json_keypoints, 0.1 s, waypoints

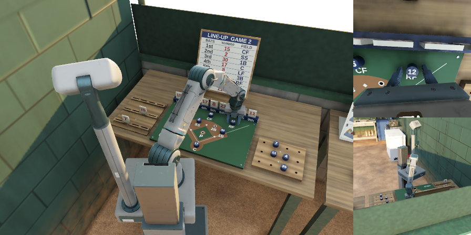R 493 -367 836, 0 0 -100, -24 -97 0, 52. Base. Camera -600 -130 1990, 70 7 -71, 4 -100 -5
{"arm": {"points": [493.3, -366.8, 955.7, 501.5, -332.0, 835.6, 484.4, -402.0, 835.8]}, "base": [0.0, 0.0, 0.000]}

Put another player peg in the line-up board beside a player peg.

{"arm": {"points": [472.2, -384.2, 991.1, 481.1, -349.7, 871.0, 464.0, -419.7, 871.2]}, "base": [0.6, 0.0, 0.000]}
